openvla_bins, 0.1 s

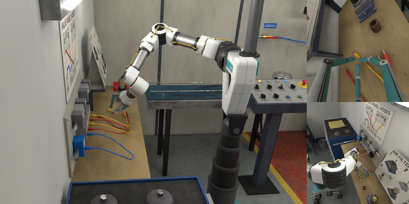R -233 45 1688, -56 43 71, 49 86 -12, 17, tips 0 -18 199, 11 7 200, -11 7 199. Base. Camera 1656, 4 -91 -41

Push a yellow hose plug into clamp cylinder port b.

128 129 130 128 128 128 25 128 128 128 128 128 128 128 128 128 128 128 128
